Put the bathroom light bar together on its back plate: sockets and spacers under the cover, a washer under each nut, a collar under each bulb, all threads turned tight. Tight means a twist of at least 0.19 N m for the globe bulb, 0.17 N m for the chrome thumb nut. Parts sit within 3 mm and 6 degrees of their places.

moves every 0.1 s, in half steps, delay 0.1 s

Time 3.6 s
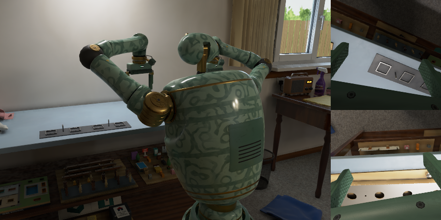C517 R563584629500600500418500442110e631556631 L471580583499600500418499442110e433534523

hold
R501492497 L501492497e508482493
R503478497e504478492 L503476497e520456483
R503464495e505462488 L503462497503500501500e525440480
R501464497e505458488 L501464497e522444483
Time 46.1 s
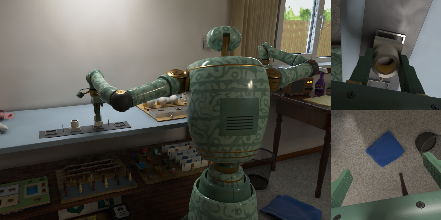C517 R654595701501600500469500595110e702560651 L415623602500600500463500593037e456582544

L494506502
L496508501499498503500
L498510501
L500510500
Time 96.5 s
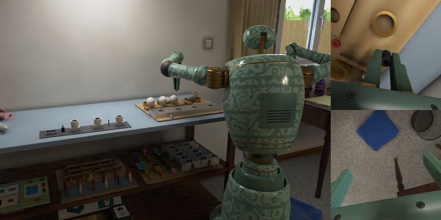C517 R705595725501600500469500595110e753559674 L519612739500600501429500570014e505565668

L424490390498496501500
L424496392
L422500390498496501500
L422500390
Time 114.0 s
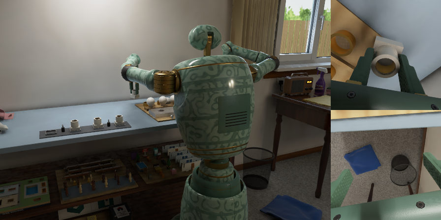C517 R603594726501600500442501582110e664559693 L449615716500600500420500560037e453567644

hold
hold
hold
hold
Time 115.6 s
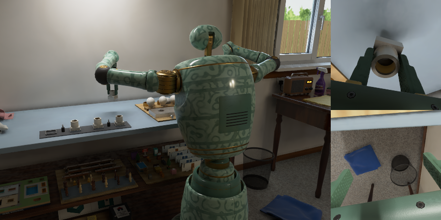C517 R604595727501600500442500582110e665559693 L421607673499600500405499530037e426564601

L429498392500472500500
L428498390498474501500
L428498390498474501500
L429498392500472500500
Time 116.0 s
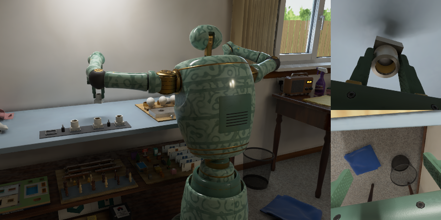C517 R604595727501600500442500582110e665559693 L406607649500600500401500511037e424565581

L429500392500472500500
L428500390500472500500
L431498392498474501500
L431498394498474501500
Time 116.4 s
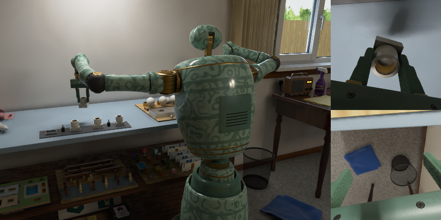C517 R604595727501600500442500582110e665559693 L388607623500600501401500487037e427567565

L429500394500472500500
L429504392501472502500
L429510392499474503500
L432518396498476501500
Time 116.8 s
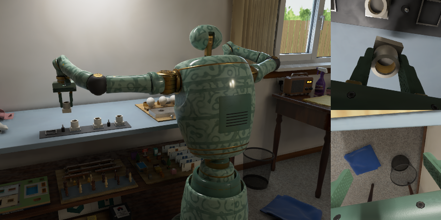C517 R604595727501600500442500582110e665559693 L375607603501600501405501470037e429567557

L438536408500482500500
L447552424501488502500
L469556453499494503500
L486550481
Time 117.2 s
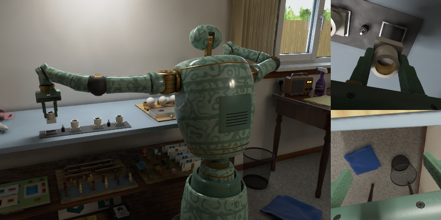C517 R604595727501600500442500582110e665559693 L361616581501600501410501456037e429568557

L497532499
L501514502
L500504500
L500502500
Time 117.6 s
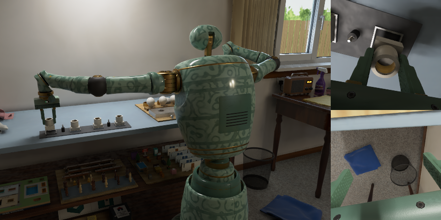C517 R604595727501600500442500582110e665559693 L360623580500600500410500456037e429569557

hold
hold
L502498499
hold
hold
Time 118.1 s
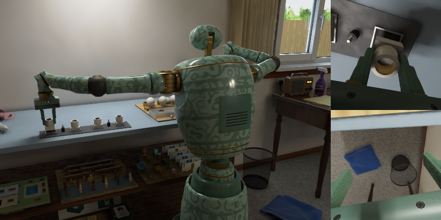C517 R604595727501600500442500582110e665559693 L360623580500600500410500456037e429569558

L503502497
L506504494
L506506494
L505508496
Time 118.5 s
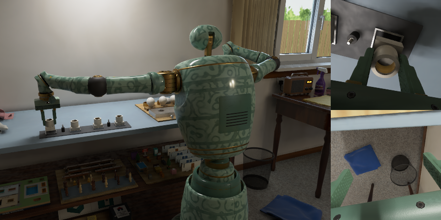C517 R604595727501600500442500582110e665559693 L361624580500600500410500456037e429569556

L503508497
L501508497
L501510497
L502510499
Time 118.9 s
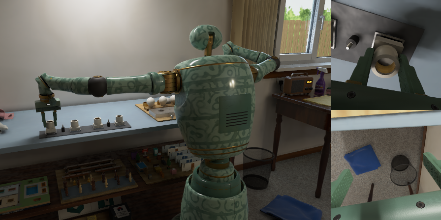C517 R604595727501600500442500582110e665559693 L361625579500600500410500457037e430569555

L502508499
L499504498
hold
hold
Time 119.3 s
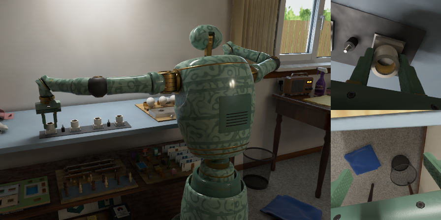C517 R604595727501600500442500582110e665559693 L362628579500600500410500456037e430569555

L502498499498500501512
hold
hold
L500500500
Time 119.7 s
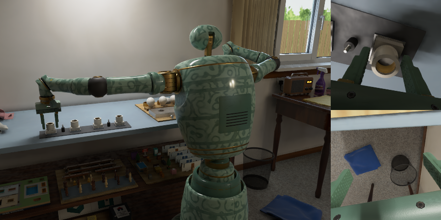C517 R604595727501600500442500582110e665559693 L362628579500600499410500456049e430569555

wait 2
L500488500
L500476500
L502458499
L501446497
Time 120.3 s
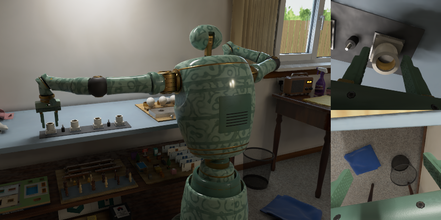C517 R604595727501600500442500582110e665559693 L361626579500600499410500457049e430569555

L499450498
L500466500
L500482500
hold
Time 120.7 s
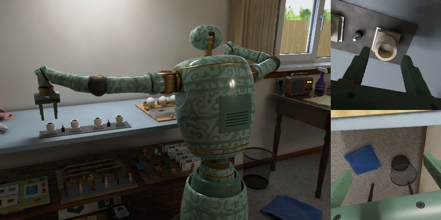C517 R604595727501600500442500582110e665559693 L362616579500600499410500456049e430568556

hold
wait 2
B500501501
B498505506
B494513515
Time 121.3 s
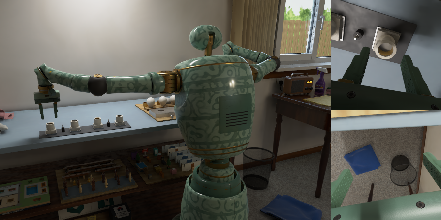C517 R604595727501600500442500582110e665559693 L361615579500600499410500456049e429568556

B490522525
B487531534
B485537540
B483540544
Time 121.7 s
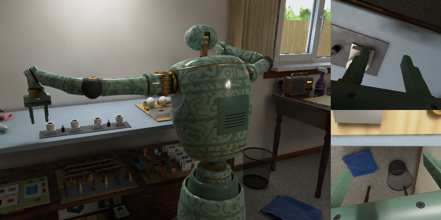C517 R588595721500600500437500577110e651559692 L356615558500600499413500450049e425568539

B481542547
B481541546
B484537542
B487531535
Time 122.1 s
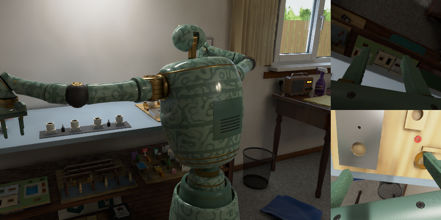C517 R556594707501600500427500568110e623559687 L349615513500600499421500439049e421568505

B489525527
B493517518
hold
hold
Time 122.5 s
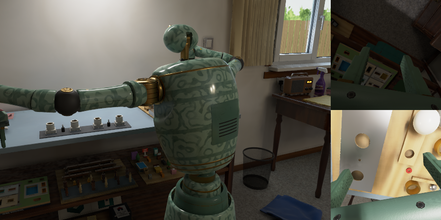C517 R538594696501600501421500562110e606559682 L348615485501600500426500432049e420568483

hold
hold
hold
hold
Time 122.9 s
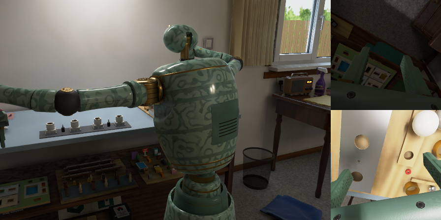C517 R538595697501600500421500562110e606559682 L348615486500600499426500432049e420568483

hold
hold
hold
R506500500500500500460 L510494512500500500460
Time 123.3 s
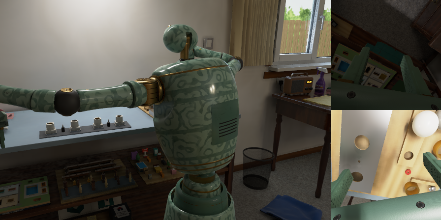C517 R538595697501600500421500562110e606559682 L348615486500600499426500432049e420568483

R513504500500502500460 L522490531500504500460
R523508501500510500460 L541488558500512500460
R532510503500520500460 L557492583500524500484
R537512503500530500460 L568494598500540500500
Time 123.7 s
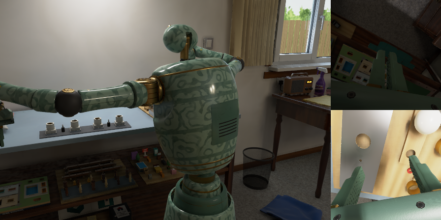C517 R540596697501600500423500564070e608560681 L353614492500600499424499435005e423568479

R537512503500538500460 L573496605502556499500
R534512502500542500500 L575498605501564497500
R534510502500542500500 L574500603499568498500
R534510502500542500500 L575500605499570498500
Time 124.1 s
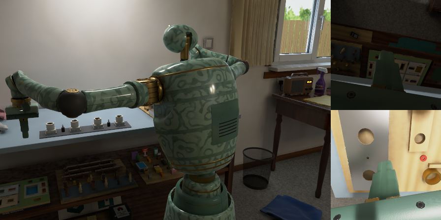C517 R548598698500600500443500582000e615563677 L367613514499600499405499467000e428567475

R534512502500542500500 L575498605501570497500
R534512502500542500500 L574498603501568497500
R534510502500542500500 L576500604501568497500
R535510504500542500500 L576500604502570499500
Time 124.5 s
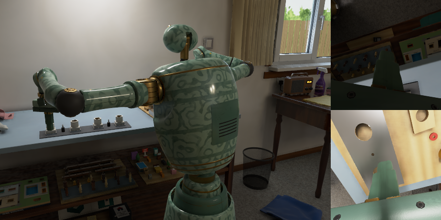C517 R555601698500600500471500596000e621565673 L383613536499600498402500518000e424567478

R537512503499542498500 L576500604502570499500
R534512502499540498500 L578498601499570498500e453504563
R534512502500540500500 L577500600499570498500
R534512502500542500500 L577498600502568499500
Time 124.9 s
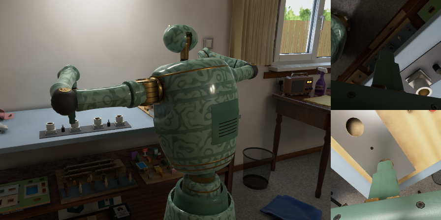C517 R563603699501600500502500600000e626567669 L399613558499600498423500564000e416569489

R534512502500542500500 L581500598501568497500
R532512503502542499500 L581498598501568497500
R534512502502542499500 L582498600502568499500
R534512502500542500500e519514479 L581500598502568499500
